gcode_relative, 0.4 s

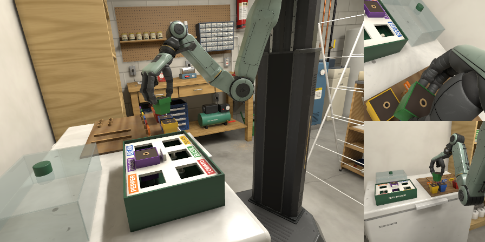R 465 -222 156, 0 -1 -100, 100 -2 0, 51, tips 20 19 148, 31 90 150, 8 89 150, -14 50 69. Base. Camera 915 393 297, -63 -71 -30, -73 68 -8

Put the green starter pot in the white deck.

G91 G1 X40.7 Y70.7 Z-2.7 A0.0 B0.2 C16.7 S36.4
